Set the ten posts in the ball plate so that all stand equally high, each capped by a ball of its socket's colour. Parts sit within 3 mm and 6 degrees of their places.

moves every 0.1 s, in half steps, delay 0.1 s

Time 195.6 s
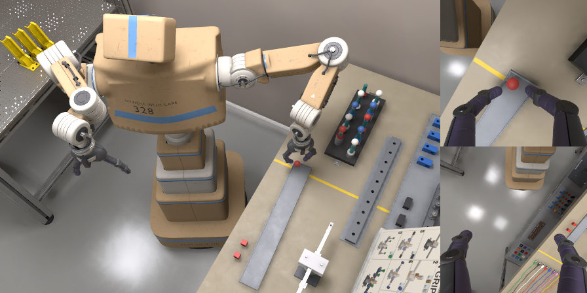C560 R389776391500600500600500499126t500426646i500574647e370720448 L540863438500600500599500513035t500526646i500474646e564765477

hold
L497510503
L499524501
L499526501
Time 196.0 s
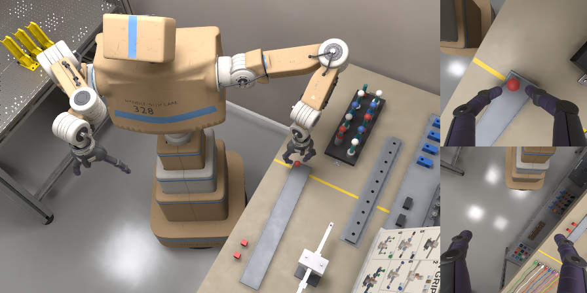C560 R389776391500600500600500499126t500426646i500574647e370720448 L540865438500600500599500513035t500526646i500474646e564766477

L497522503t500496500i500504500
L499514501
L499506501t500496500i500504500
Lt500496500i500504500
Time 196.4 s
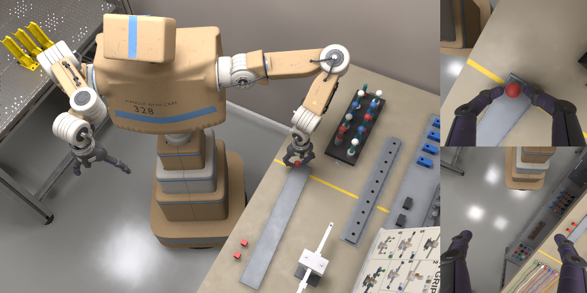C560 R389776391500600500600500499126t500426646i500574647e370720448 L540869438500600500599500513029t500523646i500477646e565771476

Lt500496500i500504500
Lt500496500i500504500
L498494504t500496500i500504500
L498482504t500497499i500506498
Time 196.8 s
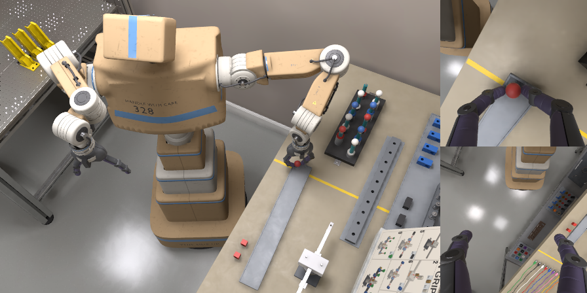C560 R389776391500600500600500499126t500426646i500574647e370720448 L540869438500600500599500513022t500519646i500480647e565771476

L501464504t500489496i500518493
L512438516t500482492i500528487
L526420531t500480491i500529486
L546428552t500479490i500529486
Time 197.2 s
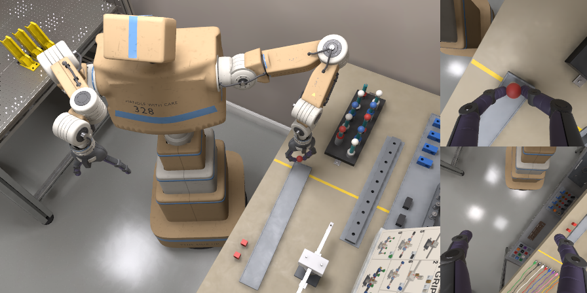C560 R389776391500600500600500499126t500426646i500574647e370720448 L542860440501600500599500513018t500518646i500483645e563762479

L564444571
L574460579
L577466579
L575468580
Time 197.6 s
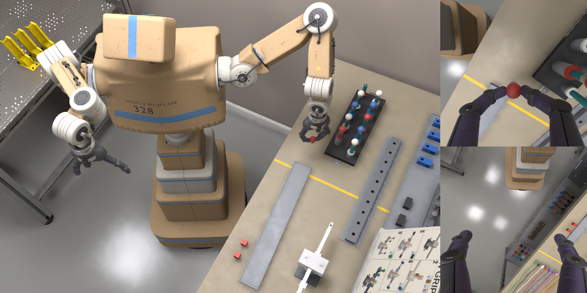C560 R389776391500600500600500499126t500426646i500574647e370720448 L556850455500600499599500513017t500517645i500483645e554745495

L577468582
L574470582
L574470582
L575468580
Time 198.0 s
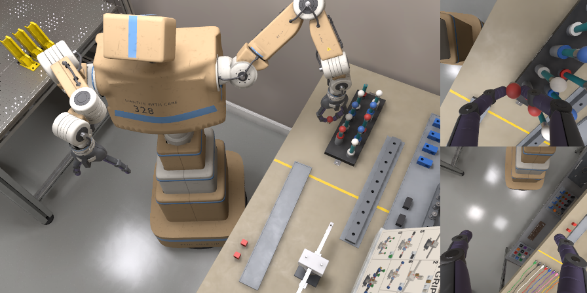C560 R389776391500600500600500499126t500426646i500574647e370720448 L573844472499600499599501513017t500517645i500483645e546739506

L577468582
L575470580
L577468582
L575470580
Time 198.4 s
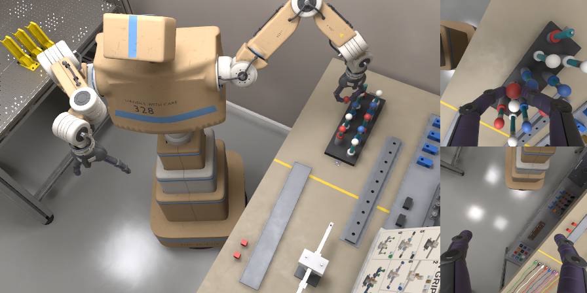C560 R389776391500600500600500499126t500426646i500574647e370720448 L591837491499600499599501513017t500517645i500483645e544738509

L575472580
L574480579
L566494573
L548522554
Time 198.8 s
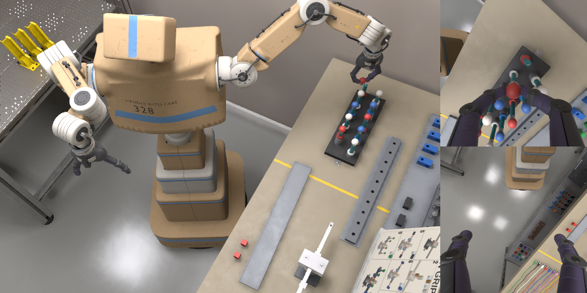C560 R389776391500600500600500499126t500426646i500574647e370720448 L606833505499600499599501513017t500517645i500483645e548742505

L530544535
L514542517
L504526504
L499512501
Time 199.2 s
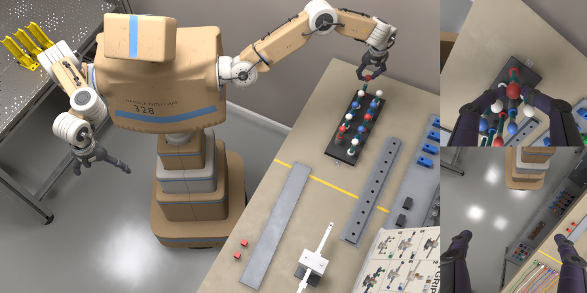C560 R389776391500600500600500499126t500426646i500574647e369720447 L612841512499600499599501513017t500517645i500483645e554751504

L497506503
hold
L499498501
hold
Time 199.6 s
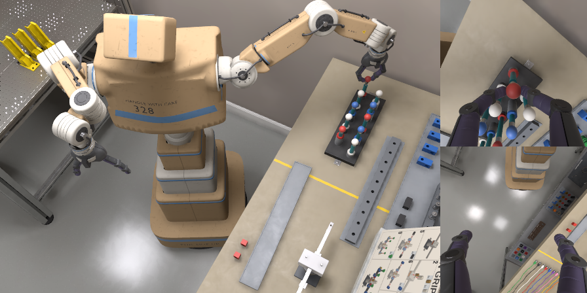C560 R389776391500600500600500499126t500426646i500574647e369720447 L612843512500600500599500513017t500517645i500483645e555752505

hold
hold
L496500501500500494500
L494504500500500492500
L494506500
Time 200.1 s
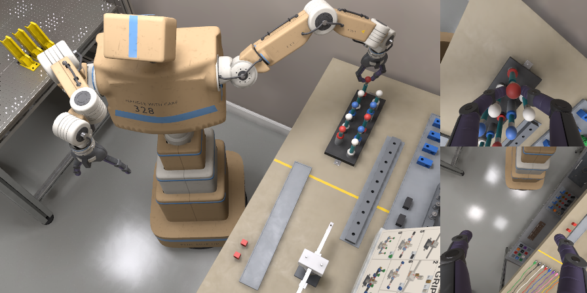C560 R389776391500600500600500499126t500426646i500574647e370720447 L612843512502600500599498513017t500517645i500483645e554752506

L497506500500500497500
L497508500
L497506500
L497506503
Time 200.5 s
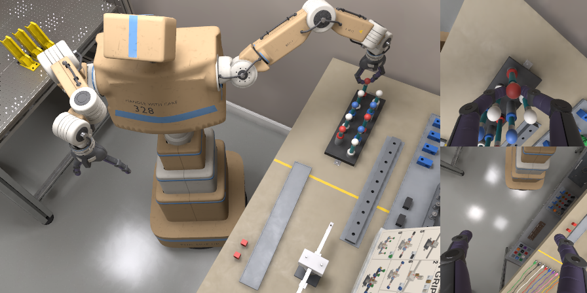C560 R389776391500600500600500499126t500426646i500574647e370720447 L612845511504600500599496513017t500517645i500483645e553752507

L497504503
L497502503
hold
hold
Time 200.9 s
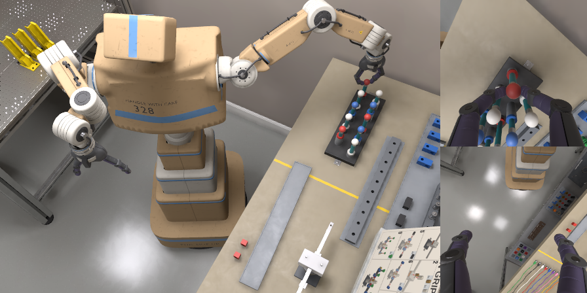C560 R389776391500600500600500499126t500426646i500574647e370720447 L611847511504600500599496513017t500517645i500483645e554752508

L499498501t500484493i500522491
Lt500494498i500508498
Lt500501500i500499500
L497492503t500503500i500497500
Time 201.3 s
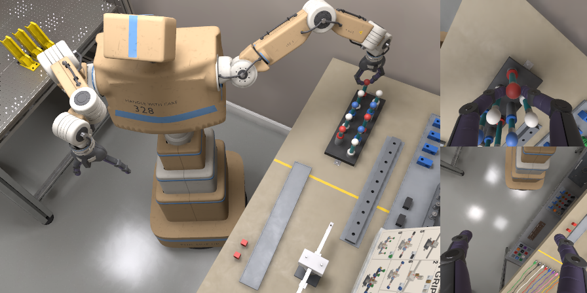C560 R389776391500600500600500499126t500426646i500574647e370720447 L611847511504600500599496513019t500518645i500482646e554752508

L499480501t500505500i500496500
L496462501t500507500i500494500
L490432501
L482410498
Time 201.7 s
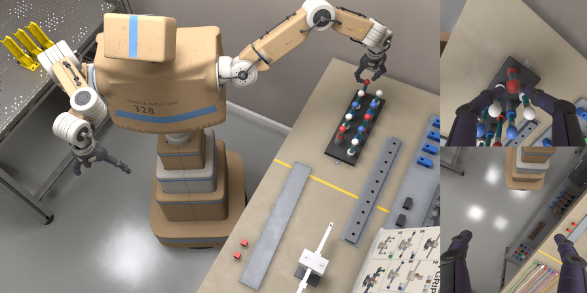C560 R389776391500600500600500499126t500426646i500574647e370720447 L611841511504600500599496513030t500524645i500477646e553750507

L458408490
L437418485
L435440487t500500501e448456518
L447466487499498501500e471506551
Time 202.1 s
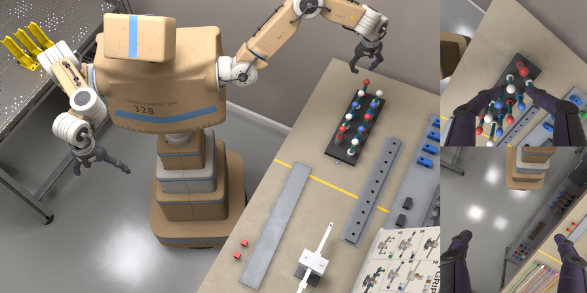C560 R389776391500600500600500499126t500426646i500574647e370720447 L602823509505600501599495513035t500526645i500475646e543736508

L454480489e495552579
L461484493500500503500e504556565
L469490499e506540536
L482494498e508520512
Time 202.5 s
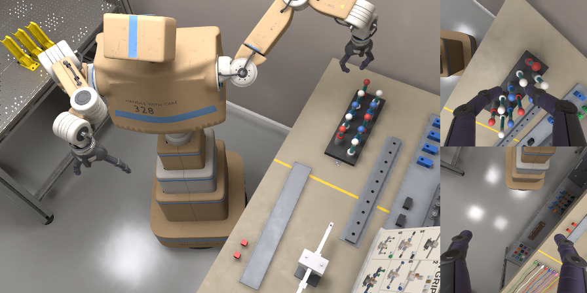C560 R389776391500600500600500499126t500426646i500574647e370721448 L593819506505600500599495513035t500526646i500475646e538742521

hold
hold
hold
hold
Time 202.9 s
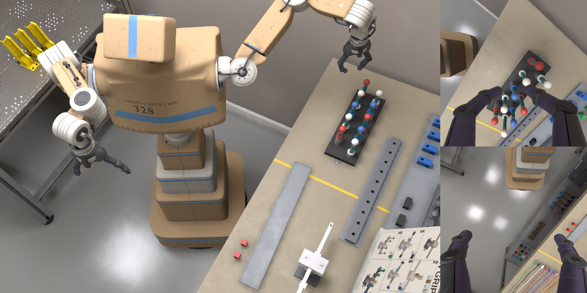C560 R389776391500600500600500499126t500426646i500574647e370721447 L592819506504600501599496513035t500526646i500475646e538744523

hold
L496498504
hold
hold
hold
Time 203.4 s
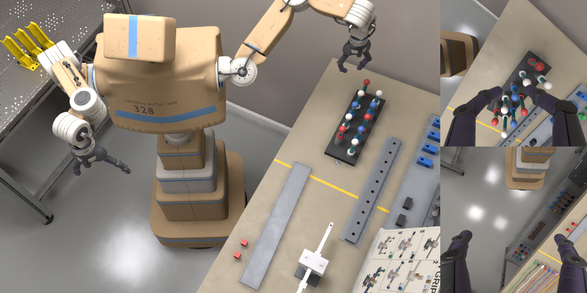C560 R389776391500600500600500499126t500426646i500574647e370721448 L592819506504600501599496513035t500526646i500475646e538744523

hold
hold
hold
hold
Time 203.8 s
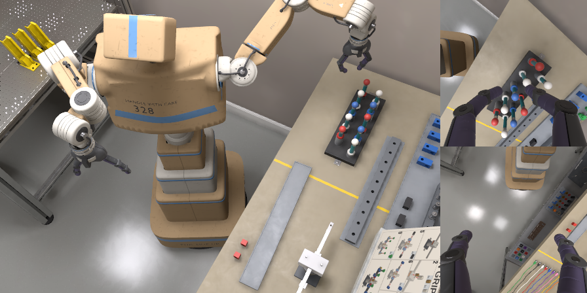C560 R389776391500600500600500499126t500426646i500574647e370721448 L592819506504600501599496513035t500526646i500475646e538744523

hold
hold
hold
hold
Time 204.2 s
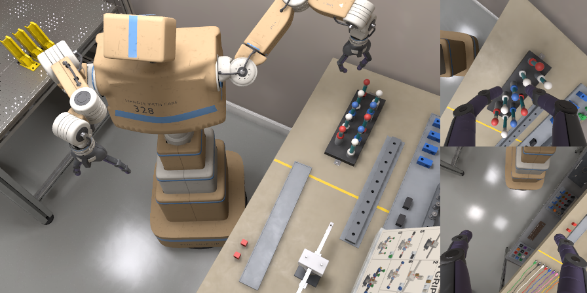C560 R389776391500600500600500499126t500426646i500574647e370721448 L592819506504600501599496513035t500526646i500475646e538744523

done
